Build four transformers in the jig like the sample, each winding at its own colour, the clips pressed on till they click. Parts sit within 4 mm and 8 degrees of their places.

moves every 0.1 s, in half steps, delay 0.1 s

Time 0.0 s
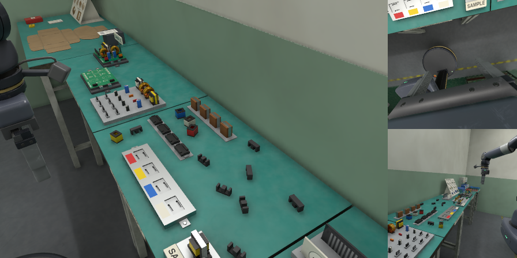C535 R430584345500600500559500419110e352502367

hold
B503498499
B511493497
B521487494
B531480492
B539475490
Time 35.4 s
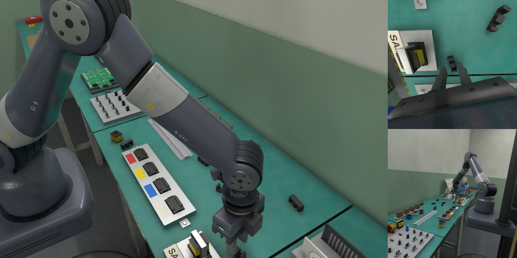C535 R519650343500600500570500571029e465527356

R500530500
R498520501
R498510501
hold
hold
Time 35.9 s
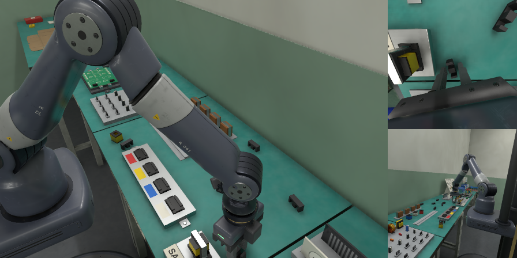C535 R519655343499600500570500571029e468530356

R498498501500500500471
hold
hold
hold
hold
hold
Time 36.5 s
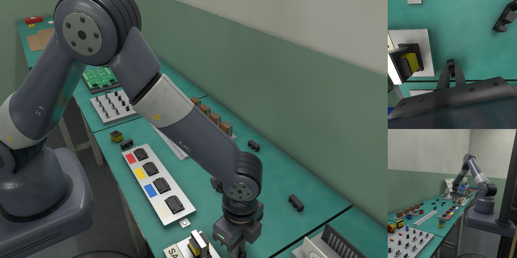C535 R519655343499600500570501571014e468530356

hold
R498490501
R493478508500502500500
R478472528499508503500
R463470548495512504500
R452476567494516505500
R444482574494518507500
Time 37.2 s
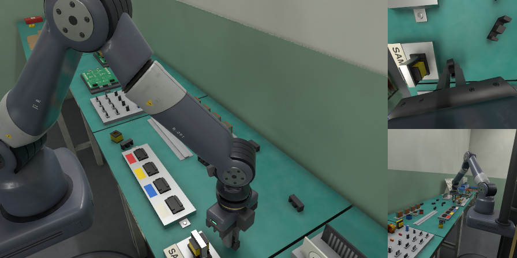C535 R514649351497600498575504566014e462523363

R441488576494516507500
R441492578496516506500
R440494581497516508500
R441494578497514508500
R445496572498512505500
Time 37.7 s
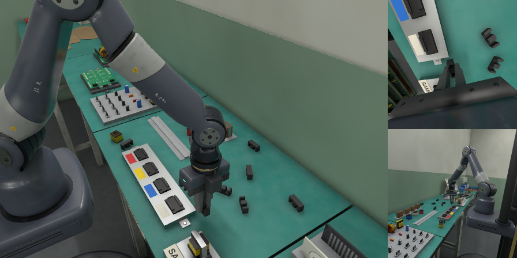C535 R498646373490599494584512553014e456517375

R453498561499508503500
R467500544501504502500
R480500527501502502500
R491498513
hold
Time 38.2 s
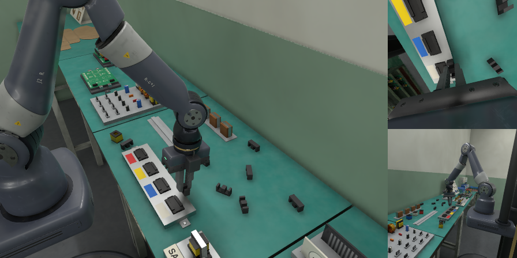C535 R488646386488599493586514549014e452515381

hold
hold
hold
R499500498
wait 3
R490500483
R478502466
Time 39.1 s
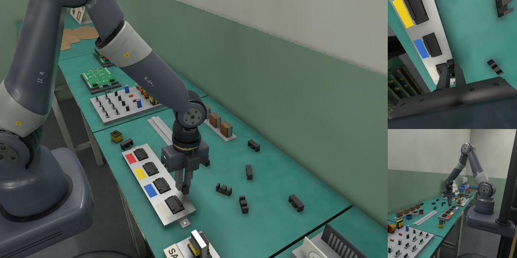C535 R488646385488599493586514549014e452515381

R475502461
R477504464
R485506476
R490506489
R497508497
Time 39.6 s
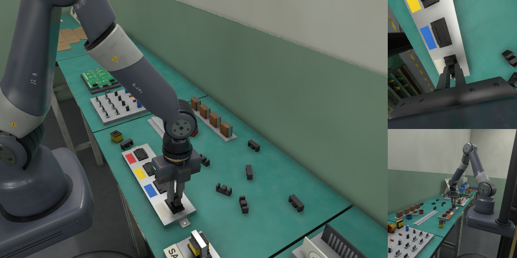C535 R483647377488599493586514549014e451514377

R499508498
R502504499
R503500503502500499500
R501502502508500488500
R499504498513500476500
